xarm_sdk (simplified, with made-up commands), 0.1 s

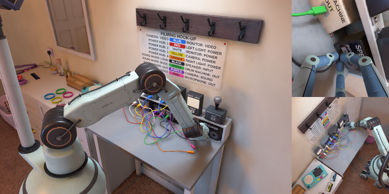R 641 -277 49, 77 9 -64, 42 -82 39, 7, tips 0 -13 146, 6 4 144, -12 7 147. Base. Camera -289 -666 863, 65 56 -51, 64 -77 -4
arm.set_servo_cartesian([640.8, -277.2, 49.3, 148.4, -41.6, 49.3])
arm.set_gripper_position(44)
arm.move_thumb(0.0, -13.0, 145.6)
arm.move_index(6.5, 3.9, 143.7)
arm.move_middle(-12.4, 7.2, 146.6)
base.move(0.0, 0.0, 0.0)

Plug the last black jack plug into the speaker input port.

arm.set_servo_cartesian([644.5, -276.9, 49.4, 148.4, -41.6, 49.3])
arm.set_gripper_position(0)
arm.move_thumb(0.0, -9.3, 143.8)
arm.move_index(6.7, 4.2, 143.9)
arm.move_middle(-9.5, 1.9, 144.3)
